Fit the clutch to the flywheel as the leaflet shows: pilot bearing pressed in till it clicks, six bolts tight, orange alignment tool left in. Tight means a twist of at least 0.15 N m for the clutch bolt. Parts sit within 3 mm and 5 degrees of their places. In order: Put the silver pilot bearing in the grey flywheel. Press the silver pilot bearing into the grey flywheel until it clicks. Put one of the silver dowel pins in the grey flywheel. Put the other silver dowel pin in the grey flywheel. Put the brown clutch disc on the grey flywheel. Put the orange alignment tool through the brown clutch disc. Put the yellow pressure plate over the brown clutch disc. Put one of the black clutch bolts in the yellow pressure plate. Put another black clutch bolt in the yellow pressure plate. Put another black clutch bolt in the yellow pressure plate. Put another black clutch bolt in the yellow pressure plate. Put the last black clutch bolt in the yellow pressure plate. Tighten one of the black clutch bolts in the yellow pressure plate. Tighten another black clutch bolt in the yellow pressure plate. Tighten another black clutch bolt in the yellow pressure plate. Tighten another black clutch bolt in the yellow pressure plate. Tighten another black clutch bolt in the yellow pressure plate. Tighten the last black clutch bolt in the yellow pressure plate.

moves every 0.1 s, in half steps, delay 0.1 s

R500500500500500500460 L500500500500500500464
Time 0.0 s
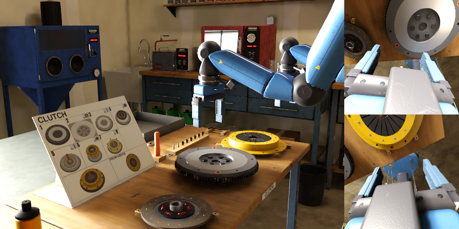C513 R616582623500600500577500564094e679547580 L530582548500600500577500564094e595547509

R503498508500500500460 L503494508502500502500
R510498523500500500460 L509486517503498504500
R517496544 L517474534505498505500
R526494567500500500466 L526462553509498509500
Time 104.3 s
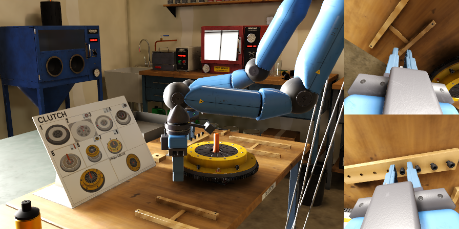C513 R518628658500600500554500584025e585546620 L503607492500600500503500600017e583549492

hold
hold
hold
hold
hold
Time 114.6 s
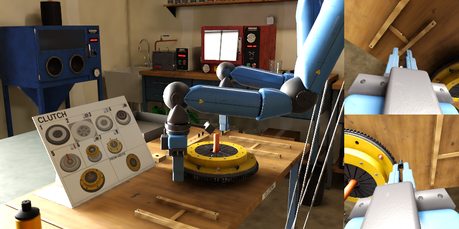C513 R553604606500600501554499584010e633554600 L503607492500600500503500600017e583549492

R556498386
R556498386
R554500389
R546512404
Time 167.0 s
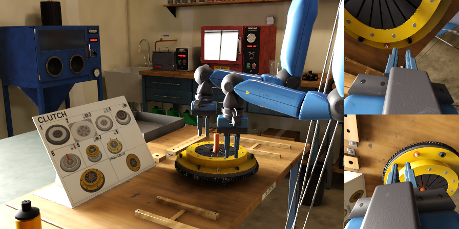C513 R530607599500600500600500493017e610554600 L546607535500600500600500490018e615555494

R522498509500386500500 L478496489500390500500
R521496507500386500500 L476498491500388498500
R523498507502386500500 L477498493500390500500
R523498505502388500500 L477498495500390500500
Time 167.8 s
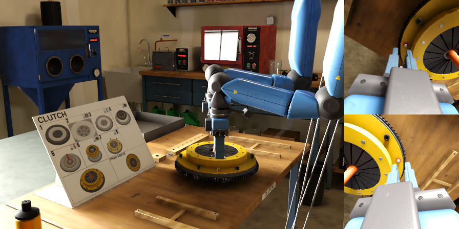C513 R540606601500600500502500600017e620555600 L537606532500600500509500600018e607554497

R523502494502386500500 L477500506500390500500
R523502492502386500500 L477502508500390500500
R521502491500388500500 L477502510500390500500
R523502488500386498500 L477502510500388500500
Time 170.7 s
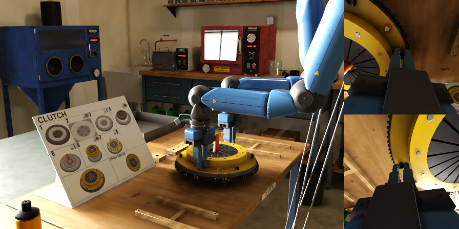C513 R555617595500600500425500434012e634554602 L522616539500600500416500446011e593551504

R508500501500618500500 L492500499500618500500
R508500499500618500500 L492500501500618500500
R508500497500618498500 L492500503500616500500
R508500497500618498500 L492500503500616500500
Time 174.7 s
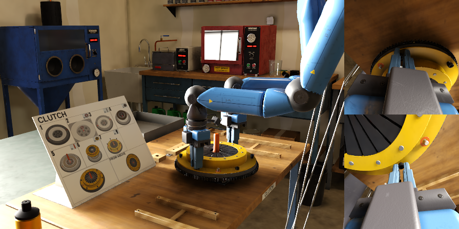C513 R558617594500600500452500588012e637553602 L519617540500600500465500594011e590550505

R501500492500618498500 L499500508500618500500
R499500492498618500500 L501500508502618500500
R499500492500592500510 L501500506502592500510
R499500496500544500506 L501500504500542502507
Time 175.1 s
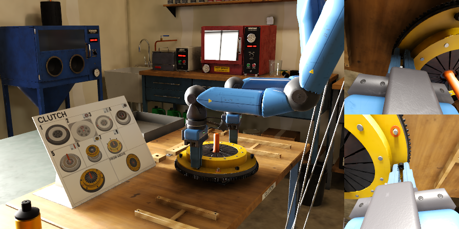C513 R558617593500600500538500592012e637553603 L519617541500600500551500586011e590550506

L500500502500510502500
hold
L502500502
hold
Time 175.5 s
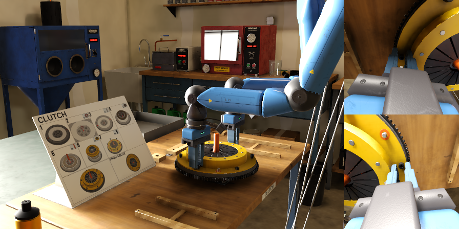C513 R558617592500600500556500583018e637553603 L519617541500600500567500574018e590550506

hold
hold
hold
R502498502500450500500 L500500498500450500500
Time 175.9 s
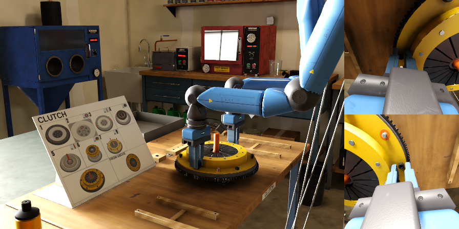C513 R558617592500600500555500583018e637553603 L519617542500600500566500575017e590550506

R503498506500400500500 L499498494500402500500
R501500508500384500500 L499498492500384500500
R499500508500382500500 L499500494500382500500
R499500508500382500500 L501500492500382500500
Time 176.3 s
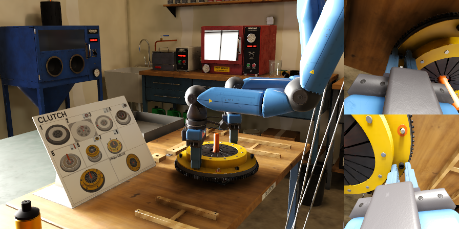C513 R558617593500600500500500600018e637553603 L519617541500600500514500599018e590550505

R497500507500382500500 L503500491502382500500
R495500505500382500500 L505500493502382500500
R493498505500382500500 L505498495500384500500
R492498503500382500500 L505498495500384500500
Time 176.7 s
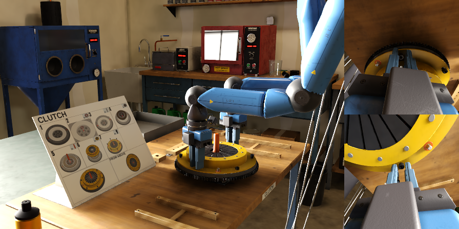C513 R557617595500600499422500562018e637553602 L519617539500600500431500573018e591551505

R492500501502382500500 L508500497500382500500
R494500501502382500500 L508500501500382500500
R494500499500382500500 L509500503500382500500
R493500495498382500500 L509500503500382500500
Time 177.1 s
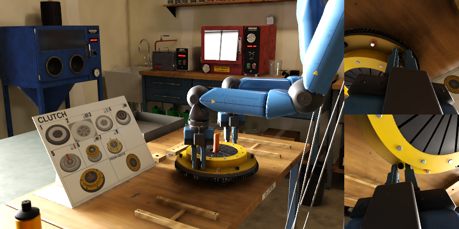C513 R556617595500600500403500478018e635554602 L521617539500600500400500493018e593551504

R493500495500390500482 L507500503500390500482
R497500496500432502500 L503500504500432500500
R500500500500484502500 L498500502500486500500
R502500502498546500500 L496498499500546500500
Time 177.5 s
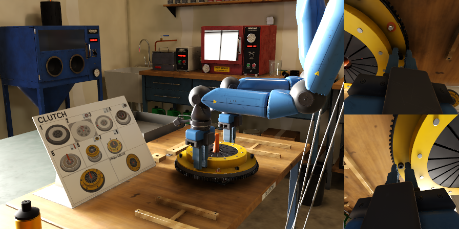C513 R554617595500600500443500418012e634554602 L522617539500600500431500427018e593551504

R505500503500594500500 L495498497500594500500
R507500503500614500500 L493498497500614500500
R507500503500618500500 L491500497500616500500
R508500501500618500500 L492500499500618500500
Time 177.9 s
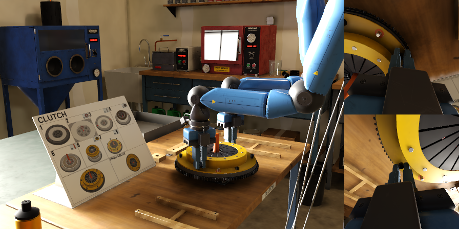C513 R555617595500600500408500462011e635554602 L521617539500600499403500476011e593551504

R508500499500618500500 L492500501500618500500
R508500497500618500500 L492500503500618500500
R507500495500618500500 L493500505500616500500
R507500493498618500500 L495500507500618500500
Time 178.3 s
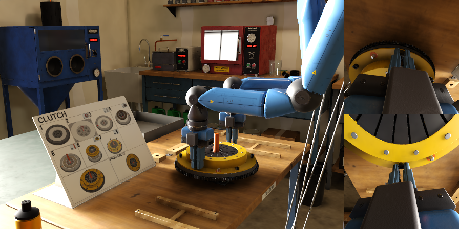C513 R557617595500600500412500548011e637553602 L520617539500600500421500561011e591551505

R505500493498618500500 L495500507502618500500
R503500491500618498500 L497500509500618500500
R501500492500618498500 L499500508500618500500
R501500492498618500500 L501500508500618500500
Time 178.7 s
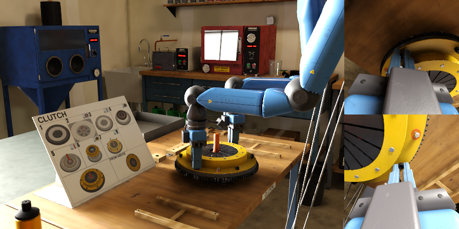C513 R558617594500600501483499599011e637553602 L519617540500600500498500600011e590550505

R499500492498610500510 L501498508500608500510
R499500494500568500506 L501498504500568500507
R500500498500516500500 L500498502500516500500
R502498502498454500500 L500500498502454500500
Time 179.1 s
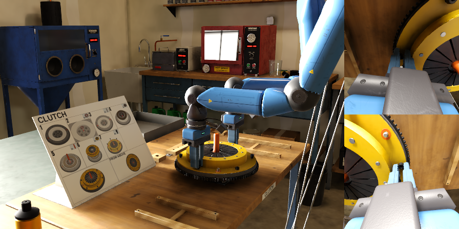C513 R558617592500600501554499584011e637553603 L519617542500600499565500576018e590550506

R501498504498406500500 L499500496502406500500
R503500506500384500500 L499500494500384500500
R499500508500380500500 L501498492500382500500
R497500507500382500500 L503498491500382500500
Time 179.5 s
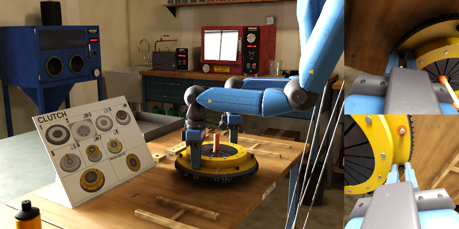C513 R558617593500600500511500599017e637553603 L519617541500600500525500597018e590550506

R495498507500382500500 L503500491500382500500
R495498507500382500500 L505502493500382500500
R495500505500382500500 L505500495500382500500
R494500503500382500500 L508498497500382500500
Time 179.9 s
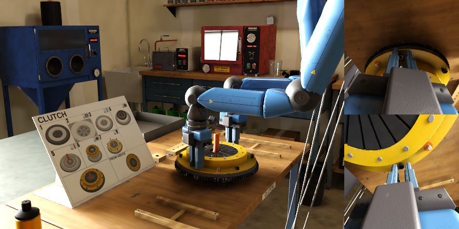C513 R557617595500600500422500562017e637553602 L519617539500600500432500573018e591551505

R492500501500382500500 L508498497500382500500
R492500499500382500500 L508500499500384500500
R493500497500382502500 L508500501500384500500
R493500497500382502500 L509500503500382500500
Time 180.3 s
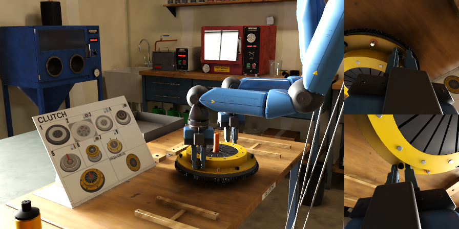C513 R555617595501600500403500478017e635554602 L521617538500600500400500492018e592551504

R495498497500390500482 L507500505500390500482
R497498496500432500500 L503500504500432500500
hold
hold
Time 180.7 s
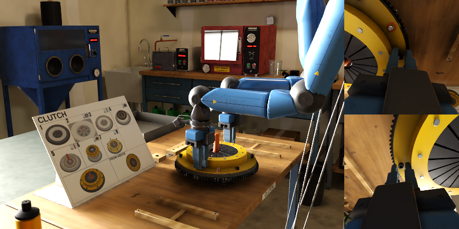C513 R554617594500600500443500418017e634554602 L522617539500600500431500427018e593551504

R500500500500500500500
hold
hold
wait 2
R502502502500550500500 L498500498500548502500
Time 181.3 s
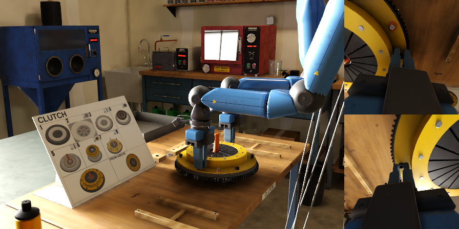C513 R554617594500600500444500417010e634554602 L522617539500600500432500427011e593551504

R505502505500600500500 L495500497500598502500
R507502503500616500500 L493500497500616500500
R507502503500618500500 L491500497500616500500
R508502501500620500500 L492500499500616500500
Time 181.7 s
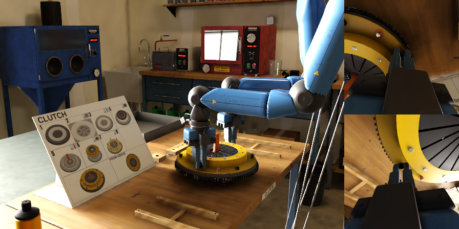C513 R555617595500600500408500462010e635554602 L521617539500600500403500477011e593551504

R508502499500620500500 L492500501500618500500
R508502497500618500500 L492500503500618500500
R508502497500618500500 L493500505500618500500
R507502495500618500500 L495500507500618500500
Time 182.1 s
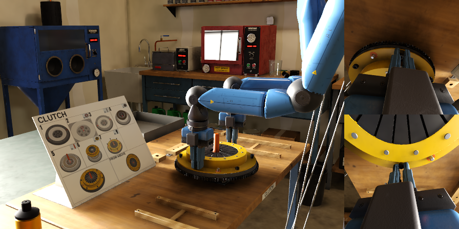C513 R557617595500600500413500549010e637553602 L520617539500600500421500561011e591551505

R505502493500618498500 L495500507500618500500
R503502491498618498500 L497500507500618500500
R503502491498618500500 L499500508500616502500
R501502492500618500500 L501500508500616502500
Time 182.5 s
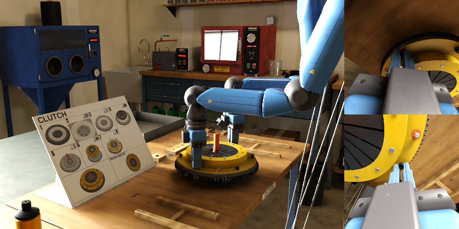C513 R558617594500600500483500599010e637553602 L519617540500600500498500600011e590550505

R499500492500610498510 L501500508500610500510
R499500494500568500507 L501500504500568500507
R500500498498514500500 L500500502500514500500
R502500502498454500500 L498498498500454500500
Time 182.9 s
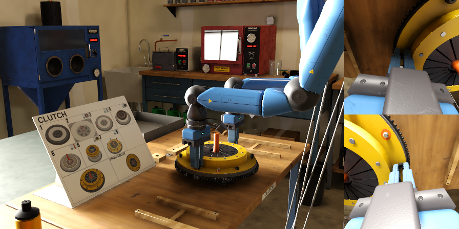C513 R558617592500600501554500584010e637553603 L519617542500600500565500576011e590550506

R503500506500406500500 L497500494500406500500
R501500508500386500500 L497500492500386502500
R499500508500382500500 L499500492500382502500
R497500509500382500500 L503500491500382500500
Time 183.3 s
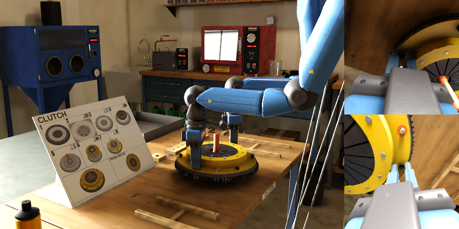C513 R558617593500600500500500600017e637553602 L519617541500600500514500599018e590550506

R497498507500382500500 L505500493502382500500
R495498505500382500500 L505500493502382500500
R492500503500382500500 L505500493500382500500
R492500503500382500500 L505498495500382500500
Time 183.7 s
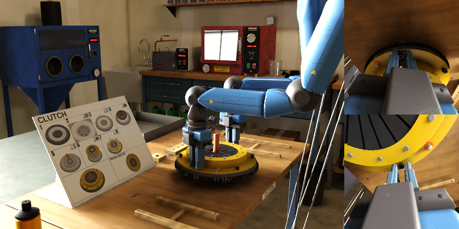C513 R557617595500600499422501562017e637553602 L519617539500600500432500573018e591551505

R494500501500382502500 L508498499500382500500
R494500499500382502500 L508500501500384500500
R494500499502380500500 L508500501500384500500
R493500497500380500500 L509500503500382500500
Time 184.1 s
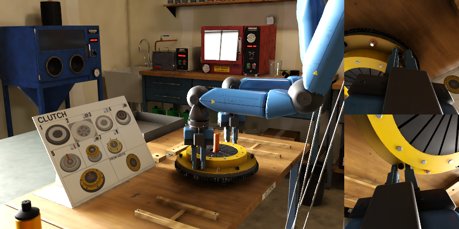C513 R555617595500600499402500478017e635554602 L521617539500600500400500492018e593551504

R493500495500390500482 L507500503500390500482
R495498497500434502500 L503500504500432500500
R500498500500486500500 L500500502500484500500
R505500503500546500500 L498500498500546500500
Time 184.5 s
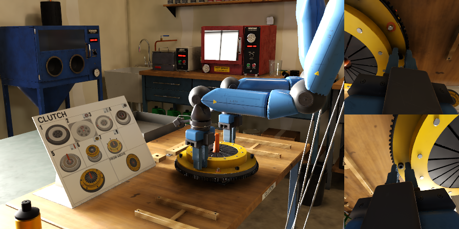C513 R554617594500600500443500418017e634554602 L522617539500600500431500427018e593551504

R505500503500594500500 L495500497500594500500
R507500503500614500500 L493500497500614500500
R509500503500616500500 L492500499500616500500
R508500501500618500500 L492500501500618500500
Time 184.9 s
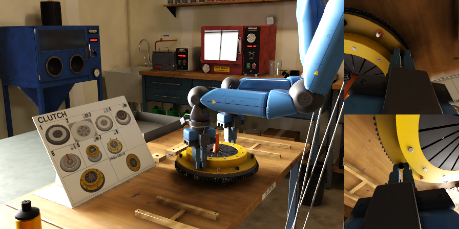C513 R555617595500600500407500462010e635554602 L521617538500600500403500476011e593551504

R508500499500618500500 L492500501500618500500
R508500497500618500500 L492500503500618500500
R507500495500618500500 L493500505500618500500
R505500493500618500500 L495500507500618500500
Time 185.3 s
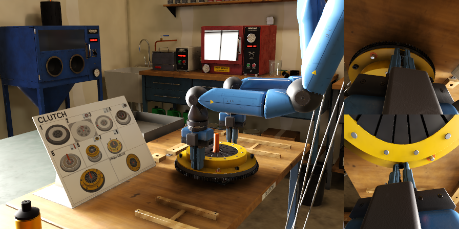C513 R557617595500600500413500549010e637553602 L519617539500600500421500561011e591551505

R505500493500618500500 L495500507500618500500
R503500491498618500500 L497500509500616500500
R501500492498618500500 L499500508500616500500
R499500492498618500500 L501500508500618500500
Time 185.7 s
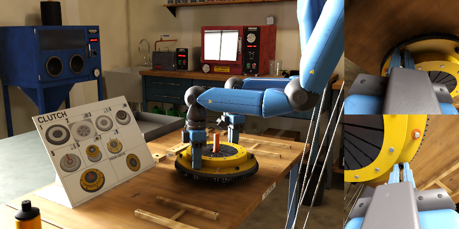C513 R558617594500600500484500599010e637553602 L519617540500600500498500600011e590550505

R499500492500610500510 L503500508500610500510
R499500494500568500507 L503498504500568500507
R500500498498524500500 L500498502
hold
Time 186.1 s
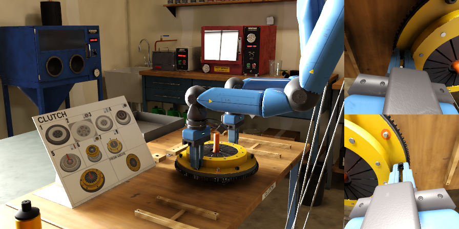C513 R558617592500600501554499584010e637553603 L519617542500600500565500576018e590550506

hold
hold
hold
hold
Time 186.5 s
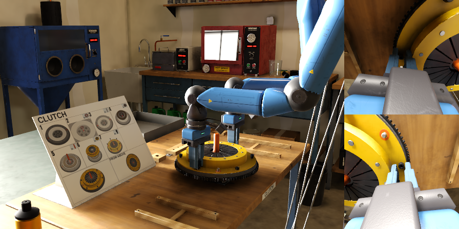C513 R558617592500600500556500583017e637553603 L519617542500600500566500575017e590550506

hold
R503500504500450500500 L500500498500452500500
R503500506500400500500 L499500494500402500500
R501500508500384500500 L499500492500384500500
R499498508500382500500 L499498494502382500500
